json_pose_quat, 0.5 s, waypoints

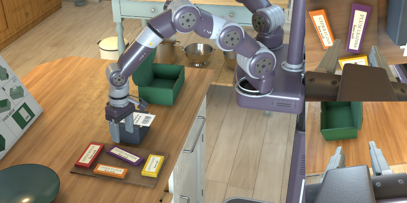R 520 -298 199, 11 82 -56, 98 1 20, 50. L 458 450 110, 1 0 -100, -33 -94 0, 60. Base. Camera -78 1601 983, 30 -81 -51, -95 -31 -5
{"right": {"position": [0.520, -0.298, 0.199], "rotation": [0.265, -0.588, -0.658, -0.389], "gripper": 0.050}, "left": {"position": [0.458, 0.450, 0.110], "rotation": [0.000, 0.986, -0.168, 0.004], "gripper": 0.060}, "base": [0.000, 0.000, 0.000]}

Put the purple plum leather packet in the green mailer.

{"right": {"position": [0.521, -0.298, 0.198], "rotation": [0.266, -0.588, -0.657, -0.389]}, "left": {"position": [0.461, 0.448, 0.021], "rotation": [-0.004, 0.986, -0.168, 0.003]}}
